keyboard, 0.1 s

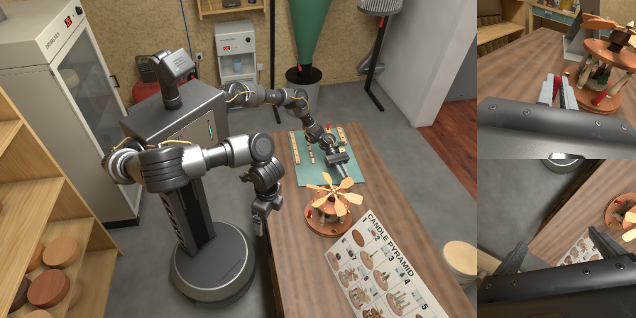R 28 798 531, 0 100 0, 48 0 88, 110. L 429 1113 955, 24 22 -94, -97 0 -25, 13. Base. Camera 1219, -6 71 71, 100 8 0

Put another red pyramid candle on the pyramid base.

L> a2 f6 s23 e4 x12
